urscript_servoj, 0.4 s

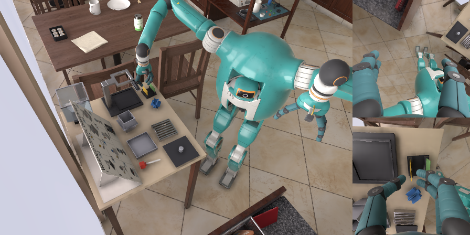R joints 93 121 -113 118 -87 58 32, 261 -527 99, -1 -2 -100, -94 33 0, 22, tips 0 -20 146, 12 19 147, -12 19 147. L joints 130 81 -78 94 -57 115 -38, 392 283 482, 0 0 -100, 6 -100 0, 126, tips 0 75 145, 12 -74 147, -12 -74 147. Torso joints 471. Base. Camera 1077 233 1167, -53 -34 -78, -58 81 4
servoj([1.6260, 2.1036, -1.9741, 2.0665, -1.5106, 1.0171, 0.5610]) # right
rq_move(212) # right
set_thumb([0.000, -0.020, 0.146]) # right
set_index([0.012, 0.019, 0.147]) # right
set_middle([-0.012, 0.019, 0.147]) # right
servoj([2.2739, 1.4098, -1.3581, 1.6337, -1.0028, 2.0033, -0.6697]) # left
rq_move(0) # left
set_thumb([0.000, 0.075, 0.145]) # left
set_index([0.012, -0.074, 0.147]) # left
set_middle([-0.012, -0.074, 0.147]) # left
set_torso([0.471])
set_base([0.000, 0.000, 0.0000])

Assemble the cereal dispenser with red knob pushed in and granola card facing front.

servoj([1.6002, 2.0899, -2.0008, 2.0730, -1.5477, 0.9423, 0.5789]) # right
rq_move(211) # right
set_base([0.000, 0.000, -0.0005])
